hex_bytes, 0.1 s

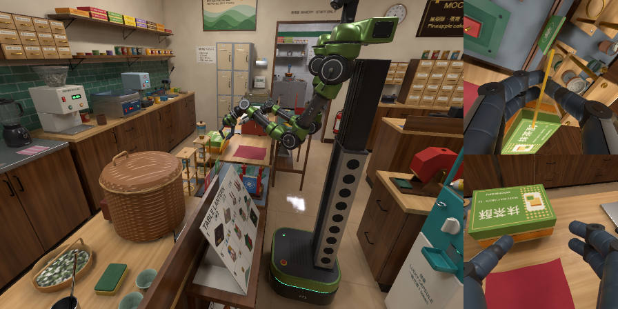R 90 472 1619, -74 53 42, 41 -14 90, 65, tips 0 -42 145, 12 41 146, -12 41 146. L -34 477 1275, -24 97 7, -96 -23 -18, 0, tips 0 10 143, 12 -3 144, -12 -6 145. Base. Camera 1611, 1 42 91, 100 -1 0

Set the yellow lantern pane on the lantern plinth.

8008008008008008007A58008008008008008008008008009327C075B82284885BFED800800800800800800800800800800800800
